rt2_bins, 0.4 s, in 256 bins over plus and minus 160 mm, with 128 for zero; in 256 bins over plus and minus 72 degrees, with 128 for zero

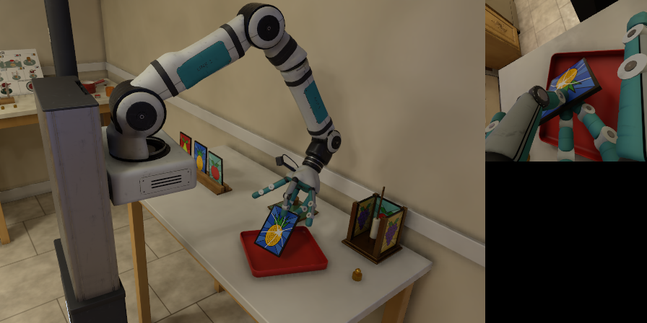R 433 -123 991, -67 -21 -71, 67 22 -71, 2, tips 0 -8 146, 100 -33 140, 6 7 148, -5 8 147, -89 -29 145. Base. Camera -176 -884 1591, 47 78 -42, 87 -50 4

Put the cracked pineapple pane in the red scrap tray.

0 127 126 106 127 128 128 243 128 128 128 128 128 128 128 128 128 128 128 128 128 128 128 128 128 128
